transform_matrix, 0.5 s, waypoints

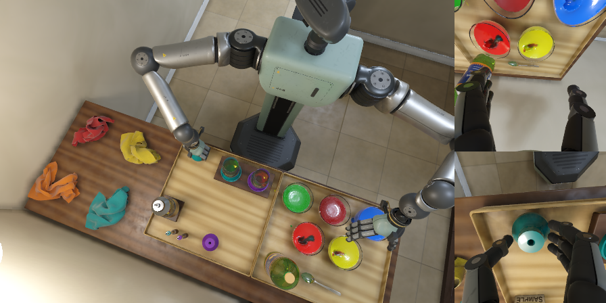R 400 -339 50, -1 1 -100, 1 100 1, 59, tips 0 -39 145, 23 38 147, 0 38 146, -23 38 147. L 551 421 283, 50 1 -87, -1 100 0, 126, tips 0 75 145, 23 -74 147, 0 -74 146, -23 -74 147. Base. Camera 652 -81 1232, -25 -10 -96, -33 94 -1
right matrix: -1.000 0.010 -0.009 0.400 0.010 1.000 0.006 -0.339 0.009 0.006 -1.000 0.050; gripper: 0.059; thumb: 0.000 -0.039 0.145; index: 0.023 0.038 0.147; middle: 0.000 0.038 0.146; ring: -0.023 0.038 0.147
left matrix: -0.865 -0.007 0.501 0.551 -0.004 1.000 0.008 0.421 -0.501 0.005 -0.865 0.283; gripper: 0.126; thumb: 0.000 0.075 0.145; index: 0.023 -0.074 0.147; middle: 0.000 -0.074 0.146; ring: -0.023 -0.074 0.147
base: 0.000 0.000 0.000

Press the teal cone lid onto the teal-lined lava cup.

right matrix: -1.000 0.011 -0.008 0.399 0.011 1.000 0.006 -0.338 0.008 0.006 -1.000 0.050; gripper: 0.050; thumb: 0.000 -0.034 0.145; index: 0.023 0.033 0.147; middle: 0.000 0.033 0.146; ring: -0.023 0.033 0.147
left matrix: -0.865 -0.008 0.501 0.552 -0.005 1.000 0.007 0.421 -0.501 0.003 -0.865 0.283; middle: 0.000 -0.074 0.147; ring: -0.023 -0.073 0.147
